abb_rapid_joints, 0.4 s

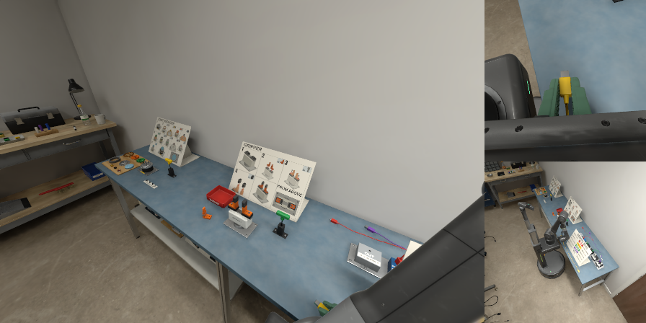R joints 42 37 127 54 60 16, 240 -7 57, 20 76 -62, 97 -26 0, 15. Torso joints 468. Base. Camera -95 49 686, 71 50 -50, 58 -82 0
MoveAbsJ [42.1,37.3,127.5,53.8,59.6,15.9], vmax, fine, tool0;
g_MoveTo 14.7;
Set_torso [468.5];
Set_base [0.0,0.0,0.0];

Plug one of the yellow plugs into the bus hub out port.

MoveAbsJ [18.5,13.7,131.8,61.4,59.1,42.3], vmax, fine, tool0;
g_MoveTo 0.0;
